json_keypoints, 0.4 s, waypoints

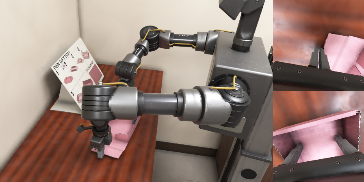R 495 -23 14, 0 0 -100, -100 2 0, 96. L 502 246 18, 0 3 -100, 1 -100 -3, 5. Base. Camera 166 918 830, 23 -81 -54, -95 -31 6
{"right": {"points": [494.5, -22.6, 133.8, 552.5, -23.8, 13.9, 436.7, -21.7, 13.8]}, "left": {"points": [501.9, 241.9, 138.3, 502.4, 233.1, 17.9, 502.0, 258.5, 18.7]}, "base": [0.0, 0.0, 0.000]}

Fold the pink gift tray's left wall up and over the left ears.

{"right": {"points": [493.9, -23.6, 127.7, 552.0, -24.4, 7.6, 435.7, -22.9, 7.7]}, "left": {"points": [503.1, 244.1, 130.7, 503.3, 232.5, 10.5, 502.9, 260.9, 11.1]}, "base": [-0.1, 0.0, 0.000]}
